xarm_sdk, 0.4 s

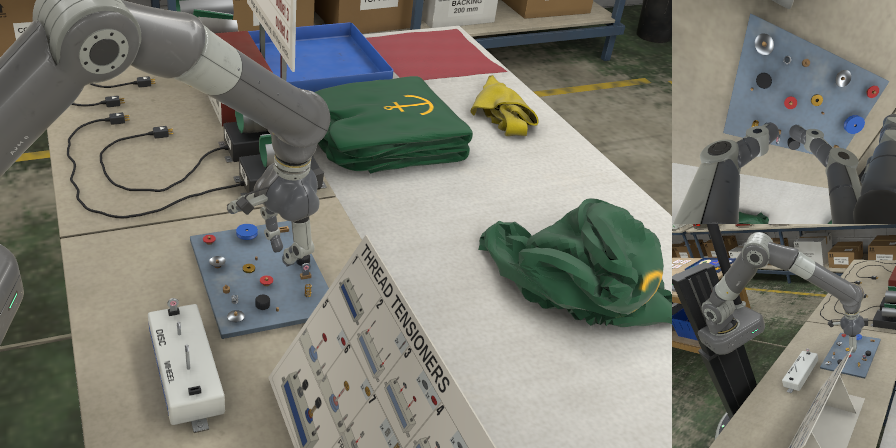R 539 361 971, -7 9 -99, -60 79 11, 14, tips 0 -20 176, 30 125 157, 0 18 178, -30 125 157. Base. Camera 604 -798 1872, 2 81 -59, 100 1 5
arm.set_servo_cartesian([539.5, 361.3, 971.4, 173.6, -0.4, -142.9])
arm.set_gripper_position(79)
arm.move_thumb(0.0, -19.7, 176.1)
arm.move_index(30.3, 124.6, 157.1)
arm.move_middle(0.0, 17.6, 178.3)
arm.move_ring(-30.3, 124.6, 157.1)
base.move(0.0, 0.0, 0.0)

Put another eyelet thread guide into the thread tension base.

arm.set_servo_cartesian([575.2, 386.2, 955.0, 173.7, 0.3, -158.6])
arm.move_thumb(0.0, -19.6, 175.7)
arm.move_index(30.3, 125.1, 157.1)
arm.move_middle(0.0, 17.8, 178.3)
arm.move_ring(-30.3, 125.1, 157.1)
base.move(0.1, 0.0, 0.0)
